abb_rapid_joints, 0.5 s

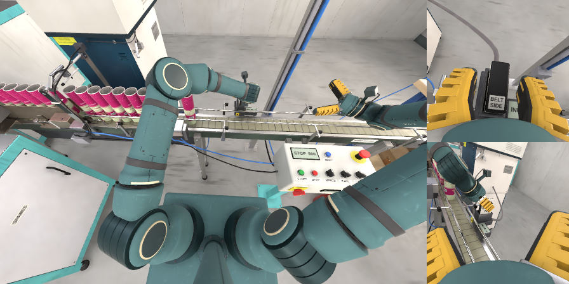R joints 39 28 -7 97 72 86 18, 531 -394 275, 56 82 -7, 77 -49 42, 87. L joints -12 65 27 83 69 -51 100, 694 -120 131, 74 0 -67, 0 -100 0, 49. Torso joints 123. Camera 77 4 657, 51 3 -86, 5 -100 0
T_ROB_R: MoveAbsJ [38.8,27.9,-6.7,96.9,71.5,86.3,17.5], vmax, fine, tool0;
T_ROB_R: g_MoveTo 87.0;
T_ROB_L: MoveAbsJ [-12.3,65.3,27.2,83.2,69.2,-51.4,100.3], vmax, fine, tool0;
T_ROB_L: g_MoveTo 48.9;
Set_torso [123.1];

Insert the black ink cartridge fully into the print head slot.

T_ROB_L: MoveAbsJ [-13.1,59.8,28.4,89.9,69.5,-54.2,103.1], vmax, fine, tool0;
T_ROB_L: g_MoveTo 83.1;
